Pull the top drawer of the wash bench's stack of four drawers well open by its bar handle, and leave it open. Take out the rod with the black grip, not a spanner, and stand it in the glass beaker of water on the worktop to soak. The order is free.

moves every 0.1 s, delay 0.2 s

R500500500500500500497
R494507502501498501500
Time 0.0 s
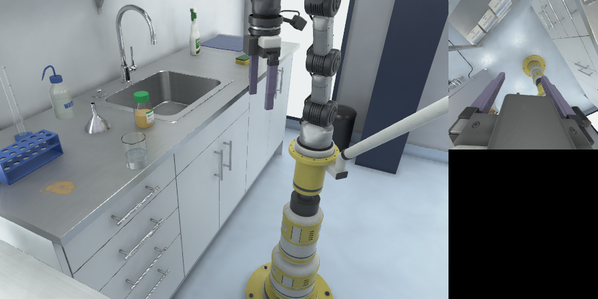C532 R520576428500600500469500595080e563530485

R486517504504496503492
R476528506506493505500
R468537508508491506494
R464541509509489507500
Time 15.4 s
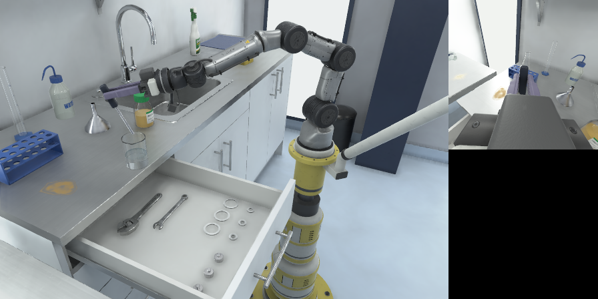C532 R419589467402521495495500600017e547557495

R505530500e500515500
R505525500e499508499
R504519500e498503499
R503516500e498502499
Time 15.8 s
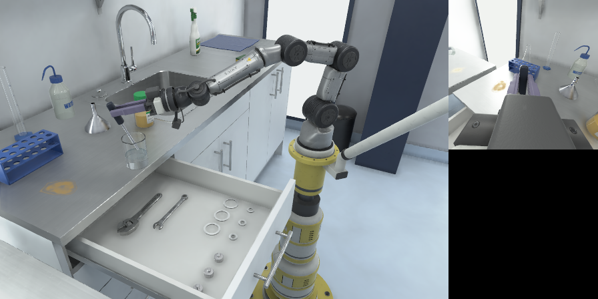C532 R421603467402520495495500600017e547566495

R502514500e498503499
R502513500e498503499
R502511500e498502500
R502507500e499501500
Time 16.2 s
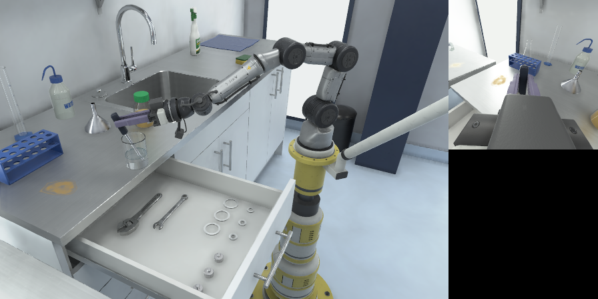C532 R423610467402520495495500600017e546567494

hold
hold
hold
hold
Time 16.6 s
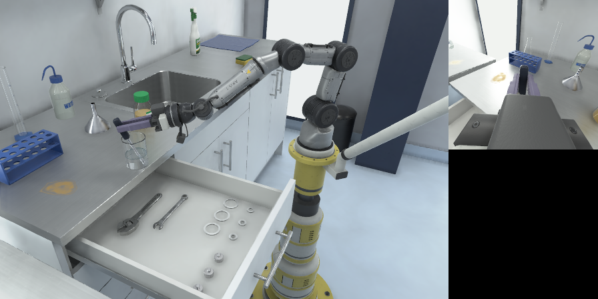C532 R424613467402520495495500600017e546568494

R499500500499499500527
hold
R500500500500500500500
hold
R502500500
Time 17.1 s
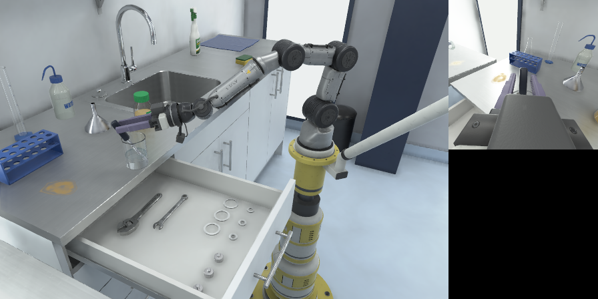C532 R423613467402520494494501600039e546568494

R512498500e508492501
R524495501500500500511e517485504
R536491502e529482507
R545489503500500500520
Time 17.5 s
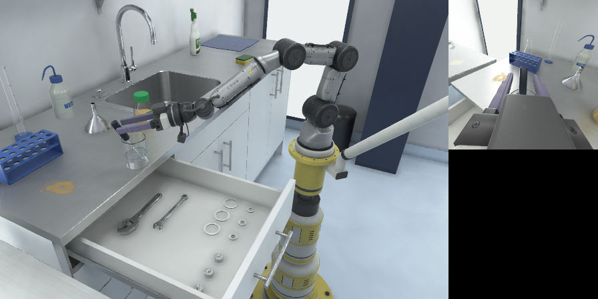C532 R426613467402520495495500600044e547567494

R548488504
R545488504500500500511
R535491503
R525494502
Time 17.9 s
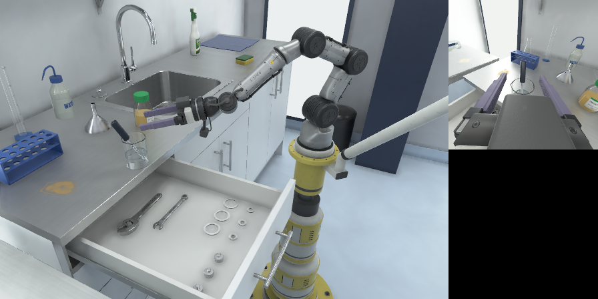C532 R444608469402520494494500600072e563559499

R513497501
hold
hold
hold
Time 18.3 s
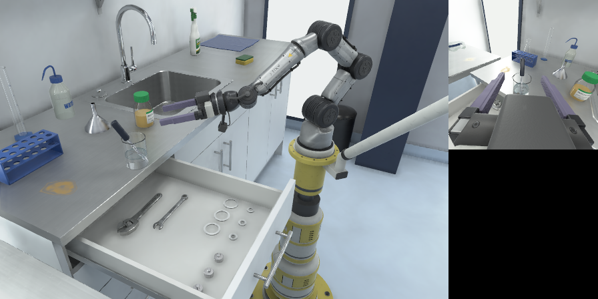C532 R455605470402520494494500600080e573557503

hold
hold
hold
hold
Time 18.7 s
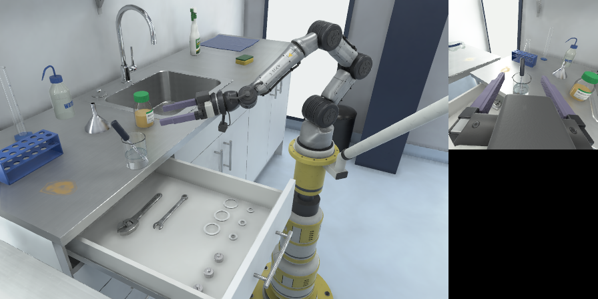C532 R455605470402520494494500600080e573557503

hold
hold
hold
hold
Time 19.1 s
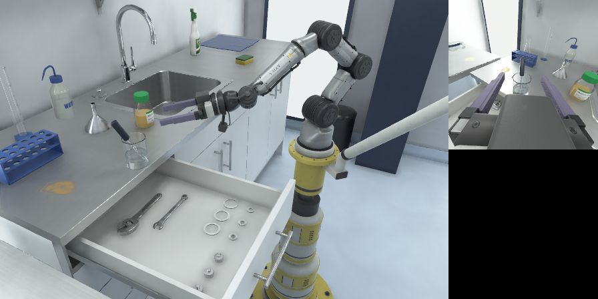C532 R455605470402520494494500600080e573557503

hold
hold
hold
hold
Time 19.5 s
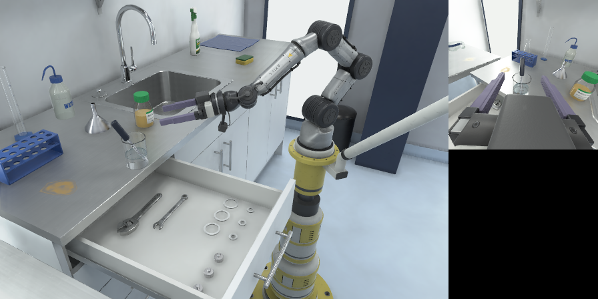C532 R455605470402520494494500600080e573557503

hold
hold
hold
hold
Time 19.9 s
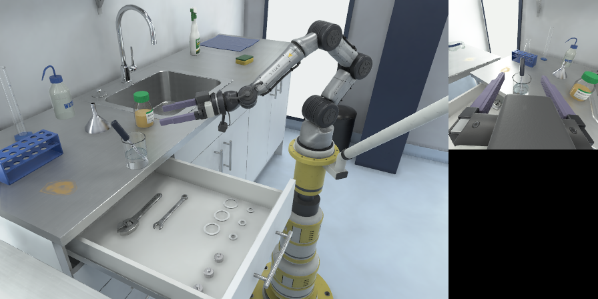C532 R455605470402520494494500600080e573557503

done
